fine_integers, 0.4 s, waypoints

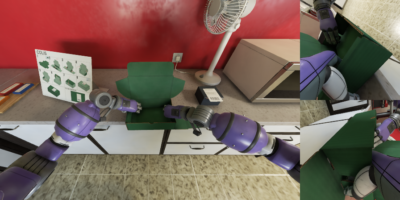R 497 -116 911, 73 -7 -68, 8 100 -3, 0, tips 13 33 125, 21 45 124, 4 48 123, -12 47 121. L 495 107 910, 43 5 -90, -4 100 3, 42, tips 15 -18 124, 20 -74 125, 4 -75 125, -13 -76 121. Base. Head 0 46. Camera 131 0 1386, 69 0 -72, 0 -100 0
49749,-11552,91082,766,23211,-694,0,1290,3303,12491,2067,4533,12386,403,4786,12336,-1173,4696,12149,49450,10682,91011,-490,27004,572,4169,1459,-1752,12427,1967,-7358,12487,446,-7484,12494,-1278,-7560,12127,0,0,0,-2,8050

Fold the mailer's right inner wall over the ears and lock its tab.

49779,-11553,90894,776,23193,-680,0,1549,5029,11983,2021,3935,12154,447,4690,12295,-1070,4203,11860,49432,10873,89773,-446,27071,761,4241,1460,-1791,12413,2169,-7706,12590,450,-7494,12490,-1274,-7533,12152,11,-4,-3,-2,8050
